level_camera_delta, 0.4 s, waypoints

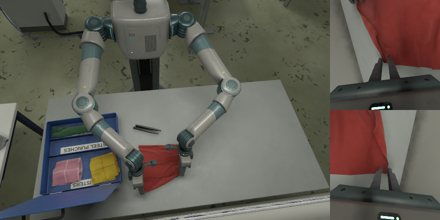R -79 1142 107, 10 91 -41, 10 -42 -90, 20. L 133 1144 200, 0 90 -43, -10 42 90, 20. Base. Camera 2045, 3 89 45, 100 -4 0

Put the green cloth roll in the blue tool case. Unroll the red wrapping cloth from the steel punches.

R500490495500500500505 L502490494501499500505 B500500500
